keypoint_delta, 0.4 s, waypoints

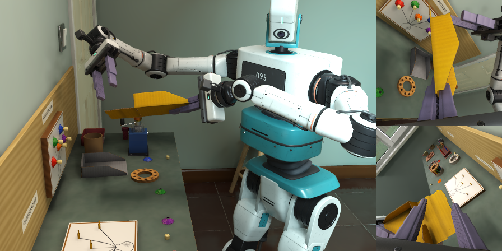R -234 325 1249, 24 47 -85, -65 73 22, 50. L -33 375 1222, -72 41 56, -10 -86 49, 1. Base. Camera 657, 1 33 94, 100 -2 0

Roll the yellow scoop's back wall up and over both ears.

R485545528543490522532485492 L528500478528482535526476544 B500500500
